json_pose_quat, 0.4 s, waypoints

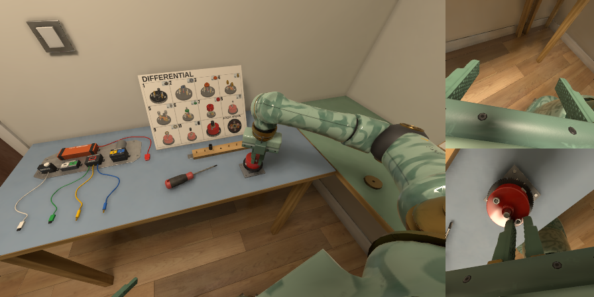R 449 -314 881, 1 0 -100, -67 -74 -1, 13. L 290 134 698, 45 -73 -52, -82 -57 9, 110. Base. Camera 160 -37 1324, 63 -32 -71, -45 -89 0
{"right": {"position": [0.449, -0.314, 0.881], "rotation": [0.004, -0.932, 0.361, -0.004], "gripper": 0.013}, "left": {"position": [0.290, 0.134, 0.698], "rotation": [0.261, 0.781, -0.384, 0.417], "gripper": 0.110}, "base": [0.000, 0.000, 0.000]}

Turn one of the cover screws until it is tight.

{"right": {"position": [0.448, -0.319, 0.882], "rotation": [0.004, -0.993, -0.116, -0.006]}}
